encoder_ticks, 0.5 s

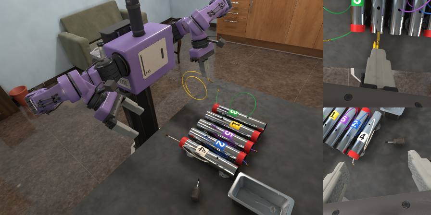R joints 100 111 109 124 93 86 -44, 411 -393 309, 58 40 -71, 57 -82 0, 94. L joints 120 22 88 103 73 109 39, 428 -3 275, 19 -2 -98, -13 -99 -1, 0. Torso joints 696. Base. Camera 801 -639 737, -55 52 -65, 76 64 -13
3184,3311,3285,3454,3105,3023,1548,94,3414,2297,3047,3223,2884,3288,2488,0,696,0,0,2048

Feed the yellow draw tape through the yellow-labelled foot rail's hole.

3184,3311,3285,3454,3105,3023,1547,94,3394,2217,2977,2987,2958,3309,1905,0,696,0,0,2048
